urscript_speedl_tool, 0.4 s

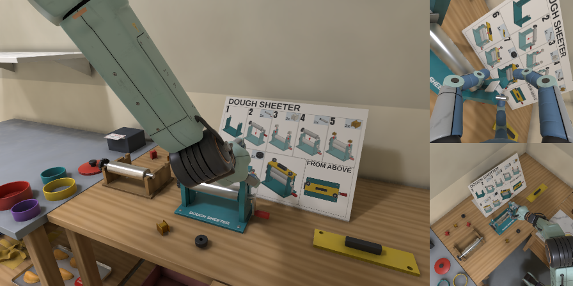R 57 293 544, 32 49 81, 90 -43 -10, 53, tips 0 -32 147, 27 16 147, -35 19 146. Base. Camera 448, -1 39 92, 100 2 0

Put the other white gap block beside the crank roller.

speedl(in_tool([-0.045, -0.027, 0.031, 0.00, 0.00, 0.00]), a=5)
rq_move(164)
set_thumb([0.000, 0.000, 0.000])
set_index([0.000, 0.000, 0.000])
set_middle([0.005, -0.001, 0.000])
set_base([0.000, 0.000, 0.000])
